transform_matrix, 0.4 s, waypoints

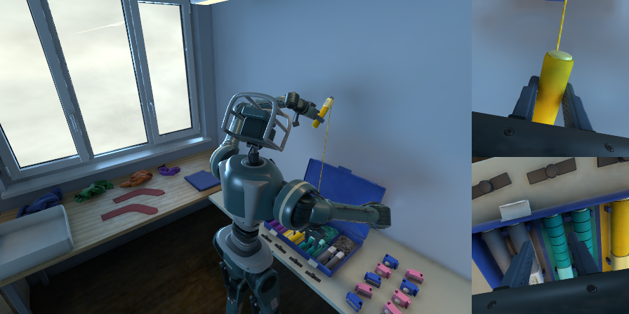R 326 -132 99, 1 1 -100, 0 100 1, 45. L 494 34 703, 81 -22 -54, 26 97 0, 30. Base. Camera -546 -633 1064, 55 71 -44, 79 -61 -1
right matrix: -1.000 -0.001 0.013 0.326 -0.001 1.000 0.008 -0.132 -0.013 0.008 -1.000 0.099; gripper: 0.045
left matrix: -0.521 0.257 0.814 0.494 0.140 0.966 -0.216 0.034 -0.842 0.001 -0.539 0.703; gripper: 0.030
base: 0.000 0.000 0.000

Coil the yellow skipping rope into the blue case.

right matrix: -1.000 -0.001 0.011 0.318 -0.001 1.000 0.005 -0.165 -0.011 0.005 -1.000 0.104
left matrix: -0.602 0.256 0.757 0.486 0.158 0.967 -0.202 0.035 -0.783 -0.002 -0.622 0.648; gripper: 0.000
